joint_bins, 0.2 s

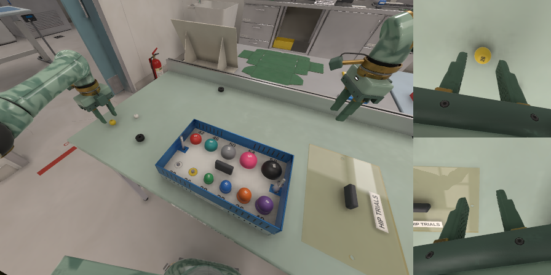R joints 124 44 -114 74 -106 104 -93, 602 -342 161, 0 -1 -100, 100 -7 0, 40. L joints 81 52 -60 59 110 -115 -68, 593 483 44, 0 0 -100, 95 -32 1, 42. Torso joints 228. Base. Camera 192 11 458, 64 9 -76, 14 -99 0

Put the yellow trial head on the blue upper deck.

128 128 128 128 128 128 128 92 123 125 129 124 122 136 122 97 128 128 128 128
